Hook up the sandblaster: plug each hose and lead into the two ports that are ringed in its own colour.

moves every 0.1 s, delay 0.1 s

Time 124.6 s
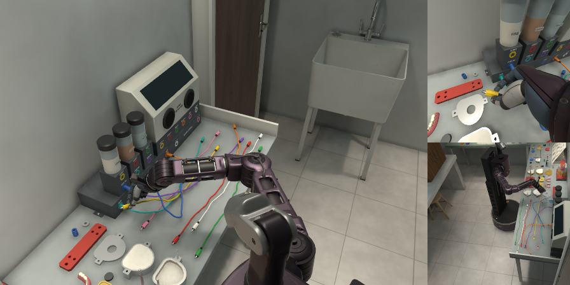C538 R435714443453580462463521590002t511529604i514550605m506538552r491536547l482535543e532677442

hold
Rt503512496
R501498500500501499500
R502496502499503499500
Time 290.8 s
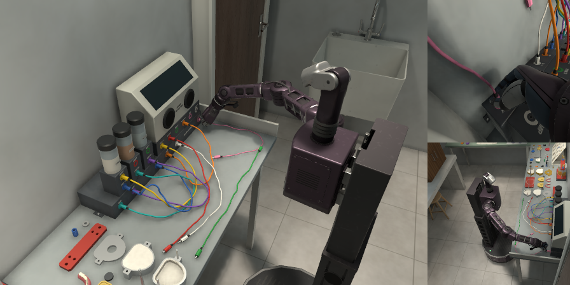C538 R493743601459570558461544419005t513526604i513551606m505536562r492534556l482533550e572681561

Rt500503500i501494500
Rt500504500i501494500
Rt500505500
R500499499t500505500i500499499
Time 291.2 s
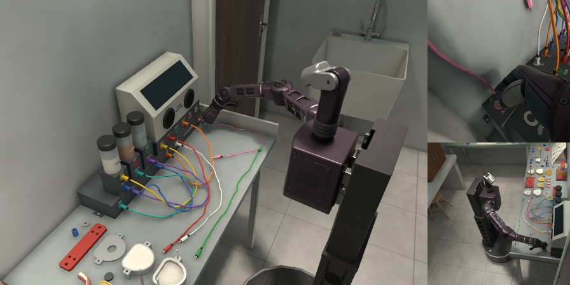C538 R493743600459570558461544419000t513529605i514546606m505536562r492534556l482533550e572681562

Rt500504499i500493498
R498499500t501510496i502486495m500500498r500500498l501501498
R496499500t501514495i503483494m500500497
R495498501r500500497
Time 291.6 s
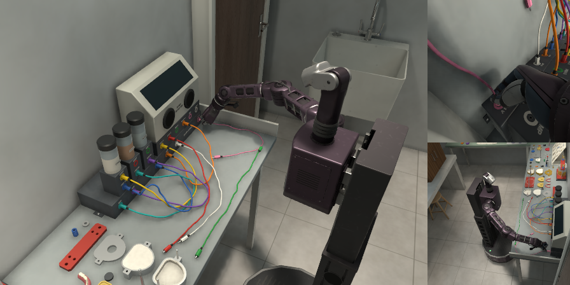C538 R493743600459571558461544419000t514529605i514545606m505536561r492534555l482533549e571681561

R494498502500500501500m501500497l500500498
R493499502r500500498l500500498
R492500503m500500497r500500498
Rr500500498l500500498
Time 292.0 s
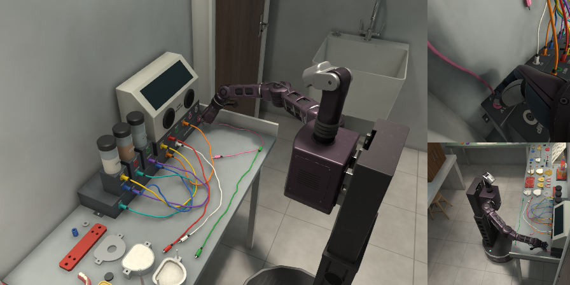C538 R492743601459571558461544419000t515529605i514544606m506536558r492534552l482533547e570682561

R494499502
Rm500500497r500500498l500500498
hold
Rr500500498l500501498
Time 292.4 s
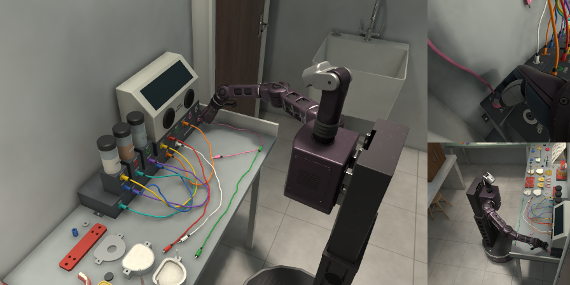C538 R491743601459571558461544419000t515529605i514544606m505536555r492534550l482533545e568682560

hold
Rm500501499r500501499
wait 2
R498498500t498513496i502487495
R501496497t498505498i501496498m500499504r499500502l500500502
R506490493t497497499i499507499m500500505r499499503l500499506
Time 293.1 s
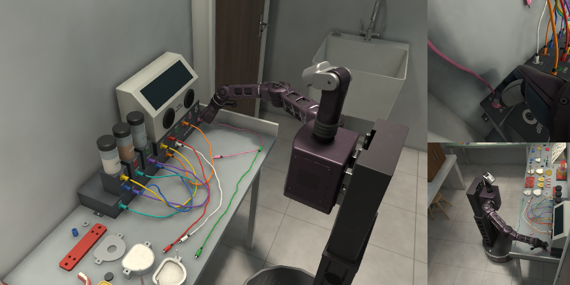C538 R492742601459571558461544419000t515529605i514545606m505537554r492534548l482534544e570682561

R510482488t498494499i499510499m500498507r500499506
R517473485499502500500t499493500i499511500m500500505l500499502
R521467484497504501500m500500504l500500501e533475510
R524462484496506502500r500500502l500500501e536473507
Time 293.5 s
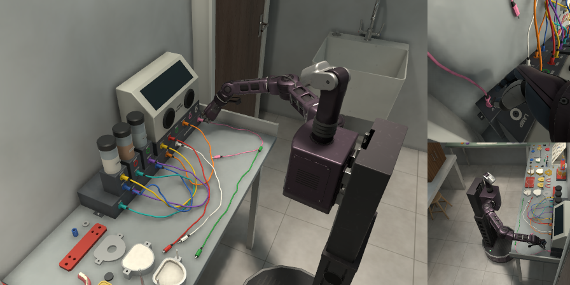C538 R496734596459571558459543419008t513524604i513554605m505536561r492533554l482533548e578676564

R526459485495507503500i499500500e539477505
R527457485494508503500e540481502
R527456486494508503500e538485500
R525460487494508503500e535488498
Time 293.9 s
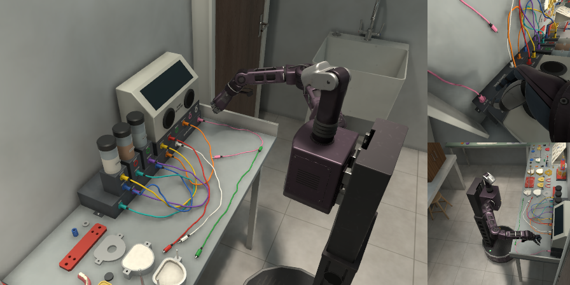C538 R508716590462573557449535422010t513523604i512555605m505537562r492533555l482533549e594666566

R521466489495507503500
R516474491497505502500
R512480494498504501500
R506489496
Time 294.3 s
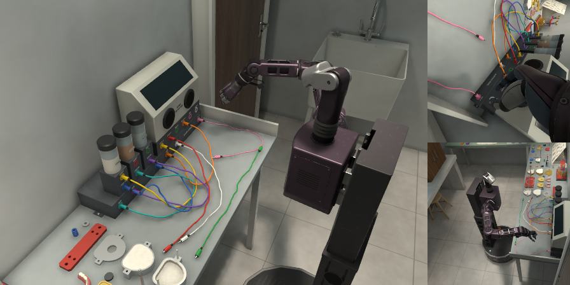C538 R516703586464575556440528425010t513523604i512555605m505537562r492533555l482533549e607662565

hold
hold
hold
hold
